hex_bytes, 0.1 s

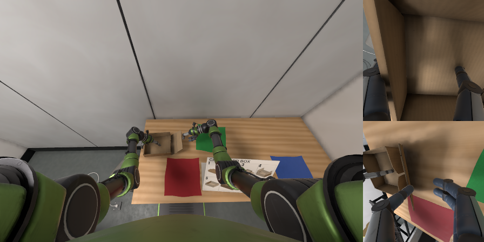R 43 880 430, -49 87 -4, 87 49 8, 39, tips 0 -29 146, 12 28 146, -12 28 146. L -260 965 405, 1 100 0, 100 -1 8, 126, tips 0 75 146, 12 -74 147, -12 -74 147. Base. Camera 979, 0 83 56, 100 0 0

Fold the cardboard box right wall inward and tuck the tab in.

7FA82D83E8307FC801AF580080080080080080080080080080080080080080080012C800800800800800800800800800800800800
